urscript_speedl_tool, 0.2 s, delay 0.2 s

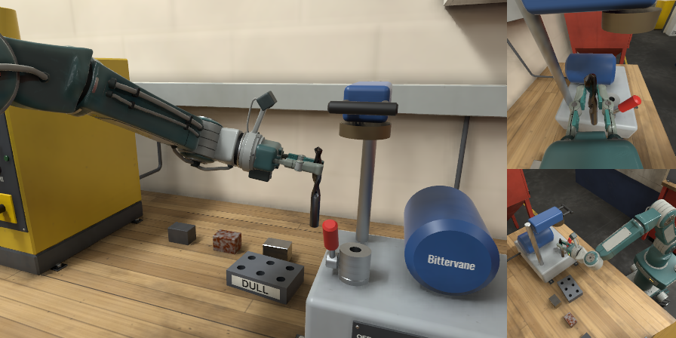R 101 158 573, 96 18 -21, -22 0 -98, 15. Camera 1315, 0 27 96, 100 1 0

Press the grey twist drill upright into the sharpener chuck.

speedl(in_tool([0.021, 0.069, 0.109, -0.22, 0.00, 0.03]), a=5)
rq_move(255)
